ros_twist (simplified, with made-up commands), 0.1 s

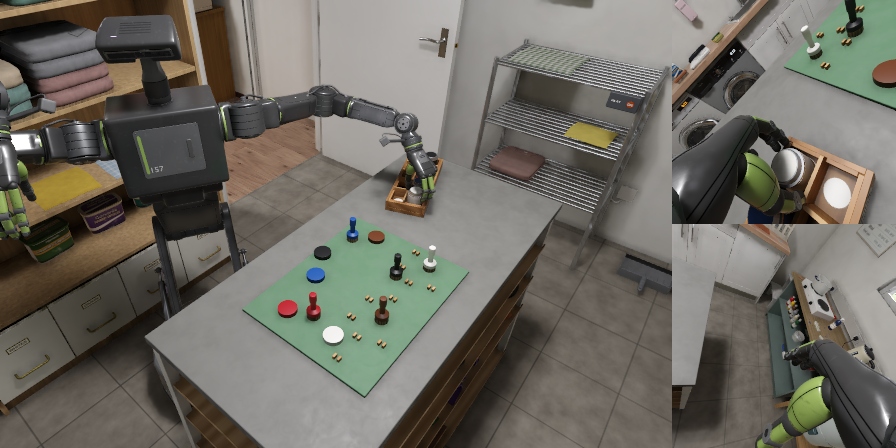R 410 -270 381, 0 0 -100, 100 0 0, 96, tips 15 -12 123, 21 106 124, 4 106 125, -13 107 122, -28 104 102. L 196 715 65, 0 -3 -100, -97 -24 1, 61, tips 15 -9 125, 24 -85 126, 6 -85 125, -10 -41 63, -22 -39 56. Base. Camera 1272 53 908, -74 26 -62, 34 94 0

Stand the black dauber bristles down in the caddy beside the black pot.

right_twist: {linear: {x: 0.000, y: 0.000, z: 0.000}, angular: {x: 0.00, y: 0.00, z: 0.00}}
right_gripper: {position: 0.096}
right_thumb: {thumb_x: 0.000, thumb_y: 0.000, thumb_z: 0.000}
right_index: {index_x: 0.000, index_y: 0.000, index_z: 0.000}
right_middle: {middle_x: 0.000, middle_y: 0.000, middle_z: 0.000}
right_ring: {ring_x: 0.000, ring_y: 0.000, ring_z: 0.000}
right_little: {little_x: 0.000, little_y: 0.000, little_z: 0.000}
left_twist: {linear: {x: 0.000, y: 0.000, z: 0.010}, angular: {x: 0.00, y: 0.00, z: 0.00}}
left_gripper: {position: 0.061}
left_thumb: {thumb_x: 0.000, thumb_y: 0.000, thumb_z: 0.000}
left_index: {index_x: 0.000, index_y: 0.000, index_z: 0.000}
left_middle: {middle_x: 0.000, middle_y: 0.000, middle_z: 0.000}
left_ring: {ring_x: 0.000, ring_y: 0.000, ring_z: 0.000}
left_little: {little_x: 0.000, little_y: 0.000, little_z: 0.000}
cmd_vel: {linear: {x: 0.000, y: 0.000}, angular: {z: 0.00}}
